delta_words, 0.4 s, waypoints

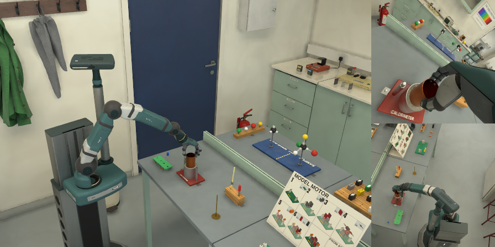R 42 1124 1777, 0 100 0, 94 0 33, 49, tips 15 13 124, 24 78 125, 6 78 125. Base. Camera 1281, 0 46 89, 100 -1 0

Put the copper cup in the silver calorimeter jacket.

R down 49 close 15t501513498i499493499m500493498 B500500500
